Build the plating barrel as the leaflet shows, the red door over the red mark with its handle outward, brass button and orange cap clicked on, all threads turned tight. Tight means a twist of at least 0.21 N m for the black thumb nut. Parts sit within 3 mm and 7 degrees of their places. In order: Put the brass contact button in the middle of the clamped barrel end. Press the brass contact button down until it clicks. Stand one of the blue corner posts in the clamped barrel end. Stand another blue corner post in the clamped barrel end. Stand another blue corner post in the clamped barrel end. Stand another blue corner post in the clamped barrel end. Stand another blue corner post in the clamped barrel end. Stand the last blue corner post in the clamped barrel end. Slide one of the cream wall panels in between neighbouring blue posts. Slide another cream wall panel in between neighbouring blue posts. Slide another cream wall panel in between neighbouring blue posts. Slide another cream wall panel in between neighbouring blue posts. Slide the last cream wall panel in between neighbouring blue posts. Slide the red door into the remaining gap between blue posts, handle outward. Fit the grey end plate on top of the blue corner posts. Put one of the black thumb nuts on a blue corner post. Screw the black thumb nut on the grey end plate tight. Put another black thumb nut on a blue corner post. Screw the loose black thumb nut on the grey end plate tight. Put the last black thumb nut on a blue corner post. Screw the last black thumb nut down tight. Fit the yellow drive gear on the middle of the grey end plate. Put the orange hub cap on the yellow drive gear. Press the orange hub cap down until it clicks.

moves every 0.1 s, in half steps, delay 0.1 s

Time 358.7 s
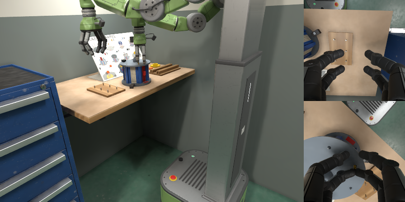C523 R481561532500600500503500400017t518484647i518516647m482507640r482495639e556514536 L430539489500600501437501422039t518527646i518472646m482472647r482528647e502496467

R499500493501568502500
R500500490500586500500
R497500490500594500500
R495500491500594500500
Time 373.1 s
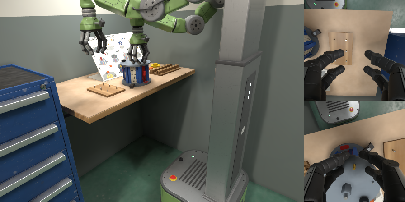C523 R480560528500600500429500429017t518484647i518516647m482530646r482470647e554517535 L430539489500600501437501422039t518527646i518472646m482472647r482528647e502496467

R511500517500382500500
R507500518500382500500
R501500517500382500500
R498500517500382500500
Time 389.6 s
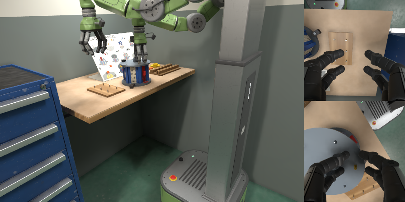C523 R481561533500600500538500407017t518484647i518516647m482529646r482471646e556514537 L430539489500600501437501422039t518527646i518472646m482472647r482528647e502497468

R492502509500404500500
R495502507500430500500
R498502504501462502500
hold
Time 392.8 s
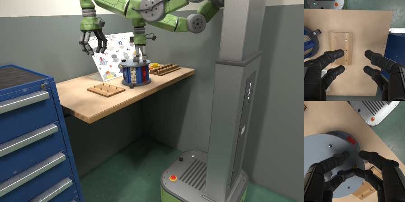C523 R481561532500600500510500400017t518484647i518516647m482507640r482495640e556515536 L430539489500600501437501422039t518527646i518472646m482472647r482528647e502497468

hold
hold
R502500496500520500500
R502500493500542500500
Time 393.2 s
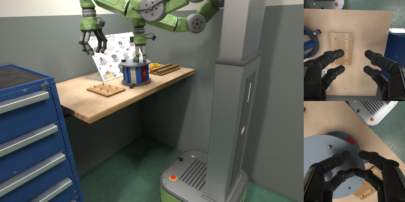C523 R481561532500600500509500400017t518484647i518516647m482507640r482495640e556515536 L430539489500600501437501422039t518527646i518472646m482472647r482528647e502497468

R501502489500566500500
R499502486500586500500
R496500485500596500500
R494500487500594500500
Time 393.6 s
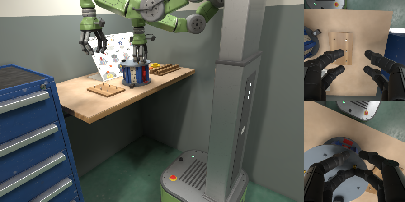C523 R481561530500600500466500406017t518484647i518516647m482507640r482494640e555516536 L430539489500600501437501422039t518527646i518472646m482472647r482528647e502497468

R494500489500578500500
R495500491500556500500
R498500494498530501500
R500500497498512501500
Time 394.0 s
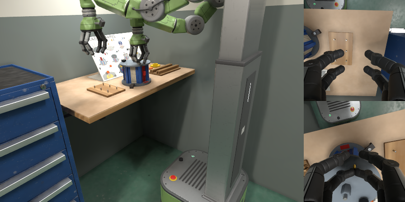C523 R479561528501600501421501439017t518484647i518516647m482506640r482494640e554517535 L430539489500600501437500422039t518527646i518472646m482472647r482528647e502497468

hold
hold
R499500496500518500500
R496500495500540500500
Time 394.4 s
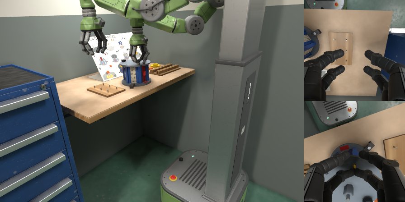C523 R479561528500600500418500443017t518484647i518516647m482506640r482493640e554517535 L430539489500600501437500422039t518527646i518472646m482472647r482528647e502497468

R491500495500566500500
R488500494498586501500
R486500496498596501500
R486500498498594501500
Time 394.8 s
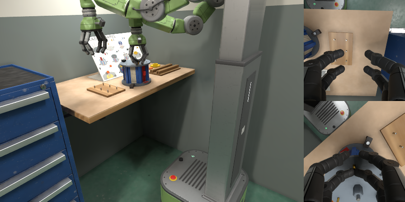C523 R477561528500600500401500483017t518484647i518516647m482505640r482493640e552517535 L431538489500600501437500422039t518527646i518472646m482472647r482528647e502497468

R487500500500578500500
R490500500500556500500
R493498501498530501500
R497498500500512503500
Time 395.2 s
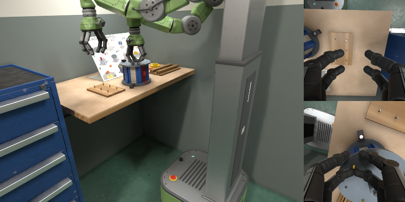C523 R475562528501600500407501538017t518484647i518516647m482505639r482493640e549517535 L431538489500600501437500422039t518527646i518472646m482472647r482528647e502497468

hold
hold
R494500502500526500500
R491500505500550500500
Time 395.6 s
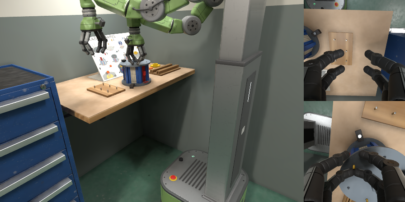C523 R475561528500600500410500543017t518484647i518516647m482505639r482493640e549517535 L430539489500600501437500422039t518527646i518472646m482472647r482528647e502497468

R493498503500542500500
hold
hold
hold
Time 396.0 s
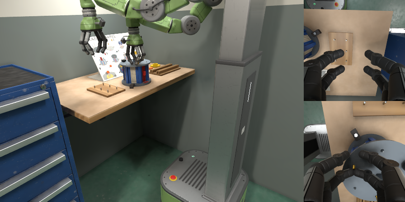C523 R474561528501600500423501564017t518484647i518516647m482505639r482492640e548517535 L430539489500600501437500422039t518527646i518472646m482472647r482528647e502497468

Rm500508503r500499499
Rm500513502r500490499
Rr500491498
Rm500513501r500491498
Rm500517503r500483503
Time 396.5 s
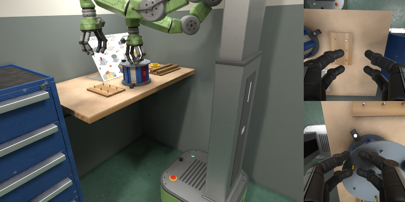C523 R474561528501600500423501564017t518484647i518516647m482514641r482487639e548516535 L430539489500600501437501422039t518527646i518472646m482472647r482528647e502497468

Rm500514504r500487505
Rm500509504r500493505
Rr500498504
Rr500498503
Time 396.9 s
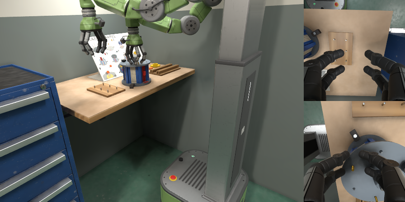C523 R473561528501600500423500564017t518484647i518516647m482530645r482473643e548517535 L430539489500600501437501422039t518527646i518472646m482472647r482528647e502497467

Rm500499501r500498503
Rr500498502
hold
R503498500498496501500
R507496497498476501500
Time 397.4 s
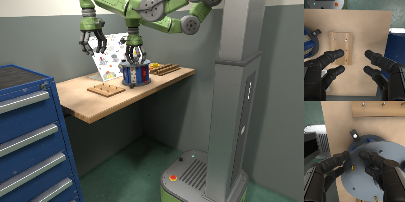C523 R473561528501600500423500564017t518484647i518516647m482529647r482470647e548517535 L430539489500600501437501422039t518527646i518472646m482472647r482528647e502497467

R511494494500452500500
R516494495501420502500
R519496495501396502500
R522498498500384500500
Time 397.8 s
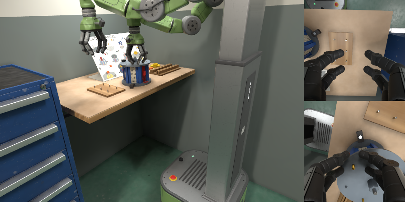C523 R475561528500600500403500526017t518484647i518516647m482529647r482470647e550517535 L430539489500600501437501422039t518527646i518472646m482472647r482528647e502497467

R521498501499382498500
R519500505500382500500
R518500509500382500500
R516500513500382500500
